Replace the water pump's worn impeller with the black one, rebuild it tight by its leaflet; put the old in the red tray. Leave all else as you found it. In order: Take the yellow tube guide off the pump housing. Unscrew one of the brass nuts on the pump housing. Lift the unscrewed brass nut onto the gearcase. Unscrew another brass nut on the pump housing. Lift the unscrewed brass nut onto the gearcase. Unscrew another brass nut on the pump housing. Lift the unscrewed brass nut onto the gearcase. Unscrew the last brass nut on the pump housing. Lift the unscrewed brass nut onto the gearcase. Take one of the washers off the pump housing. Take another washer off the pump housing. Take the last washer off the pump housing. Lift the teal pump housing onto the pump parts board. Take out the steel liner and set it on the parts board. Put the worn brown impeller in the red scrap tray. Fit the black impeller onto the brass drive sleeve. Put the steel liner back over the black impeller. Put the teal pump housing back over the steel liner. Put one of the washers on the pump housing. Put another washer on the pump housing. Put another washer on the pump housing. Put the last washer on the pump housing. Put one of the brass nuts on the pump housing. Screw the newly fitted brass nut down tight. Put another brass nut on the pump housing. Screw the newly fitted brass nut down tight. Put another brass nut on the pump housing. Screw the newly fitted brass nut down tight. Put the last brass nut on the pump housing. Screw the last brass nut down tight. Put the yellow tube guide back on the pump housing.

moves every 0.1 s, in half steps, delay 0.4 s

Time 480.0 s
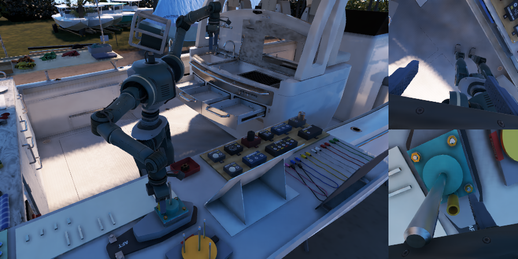C531 R467690424499600500543500410051e408621469 L527585644500600500470500405110e479558696

R506428513
R511416525
R514408536
R512408543
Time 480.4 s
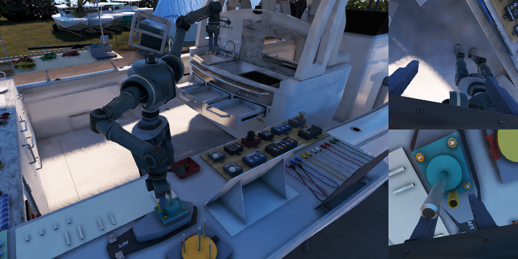C531 R467681424499600500543500410051e407616469 L527585644500600500470500405110e479558696

R512414546
R515424543
R515440535
R511458525501498501500
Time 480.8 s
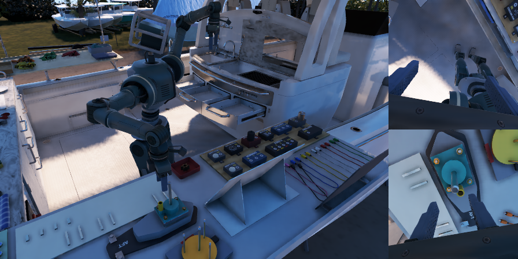C531 R470661432499600500543500410051e406605471 L527585644500600500470500405110e479558696

R505478514
hold
hold
hold
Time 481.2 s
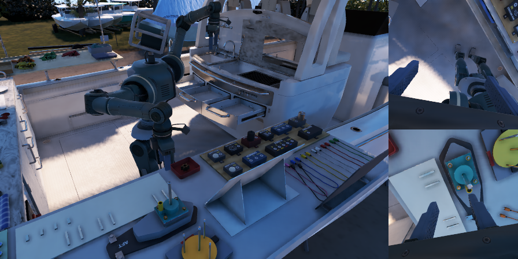C531 R473648439499600500543500410051e406599472 L527585644500600500470500405110e479558696

hold
hold
hold
hold
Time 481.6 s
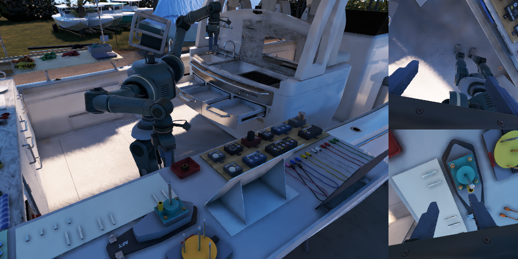C531 R473647440499600500543501410051e406599472 L527585644500600500470500405110e479558696

hold
hold
hold
hold
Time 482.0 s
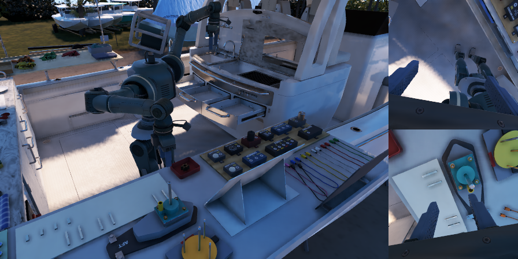C531 R473647440499600500543501410051e406599472 L527585644500600500470500405110e479558696

hold
hold
hold
hold
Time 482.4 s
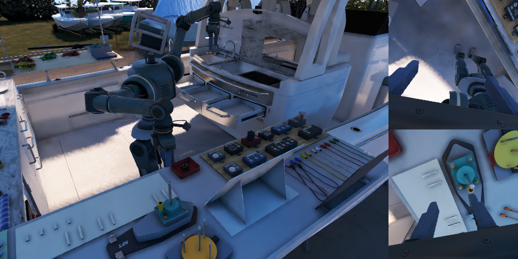C531 R473647440499600500543501410051e406599472 L527585644500600500470500405110e479558696

done
